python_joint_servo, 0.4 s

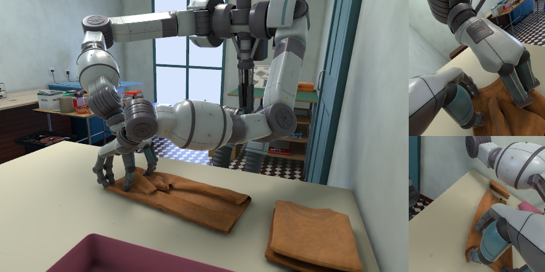R joints 92 42 -116 95 119 -35 -65, 589 -100 843, 0 0 -100, -8 100 0, 49, tips 21 23 154, 30 93 155, 6 93 155. L joints 50 10 -40 75 59 -76 -51, 700 -85 843, 1 0 -100, -8 100 0, 49, tips 22 -24 154, 30 -93 154, 6 -93 155. Torso joints 552. Base. Camera 1207 520 1245, -82 -49 -31, -52 85 3
right.servo_j([1.614, 0.741, -2.025, 1.666, 2.075, -0.612, -1.138])
right.gripper.move(0.049)
right.move_thumb(0.021, 0.023, 0.154)
right.move_index(0.030, 0.093, 0.155)
right.move_middle(0.006, 0.093, 0.155)
left.servo_j([0.873, 0.169, -0.697, 1.301, 1.030, -1.333, -0.889])
left.gripper.move(0.049)
left.move_thumb(0.022, -0.024, 0.154)
left.move_index(0.030, -0.093, 0.154)
left.move_middle(0.006, -0.093, 0.155)
torso.move(0.552)
base.move(0.000, 0.000, 0.000)

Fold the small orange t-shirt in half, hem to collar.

right.servo_j([1.615, 0.733, -2.029, 1.663, 2.068, -0.610, -1.128])
right.gripper.move(0.030)
right.move_thumb(0.022, 0.039, 0.151)
right.move_index(0.030, 0.083, 0.153)
right.move_middle(0.006, 0.088, 0.153)
left.servo_j([0.870, 0.172, -0.694, 1.299, 1.033, -1.330, -0.895])
left.gripper.move(0.030)
left.move_thumb(0.022, -0.039, 0.150)
left.move_index(0.030, -0.083, 0.153)
left.move_middle(0.006, -0.087, 0.153)
